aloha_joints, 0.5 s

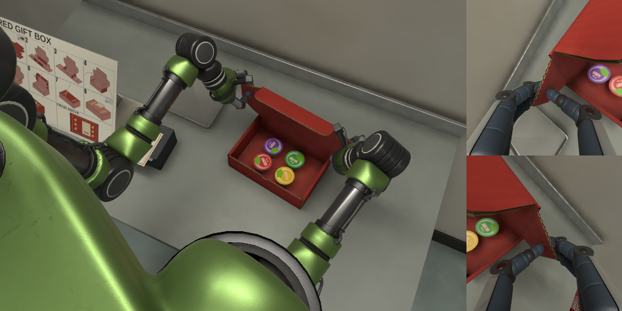R joints 2 12 95 30 -105 23, 626 -151 191, 63 21 -74, 72 -50 47, 1, tips 0 -9 144, 12 6 146, -12 13 146. L joints 2 8 100 30 -103 28, 610 162 192, 65 -16 -74, -67 -57 -47, 1, tips 0 11 143, 12 -4 145, -12 -10 145. Torso joints 763. Base. Camera 59 -251 1147, 34 30 -89, 62 -79 -2
[0.037, 0.148, 1.745, 0.525, -1.800, 0.485, 0.01, 0.000, 0.011, 0.143, 0.012, -0.004, 0.145, -0.012, -0.010, 0.145, 0.031, 0.208, 1.665, 0.528, -1.825, 0.398, 0.01, 0.000, -0.009, 0.144, 0.012, 0.006, 0.146, -0.012, 0.013, 0.146, 0.763, 0.000, 0.000, 0.000]

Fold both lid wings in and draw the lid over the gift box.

[0.065, 0.140, 1.750, 0.671, -1.832, 0.667, 0.00, 0.000, -0.001, 0.138, 0.012, 0.005, 0.140, -0.012, 0.000, 0.141, 0.056, 0.200, 1.672, 0.668, -1.863, 0.583, 0.00, 0.000, 0.005, 0.137, 0.012, -0.006, 0.140, -0.012, 0.001, 0.141, 0.763, 0.000, 0.000, 0.000]
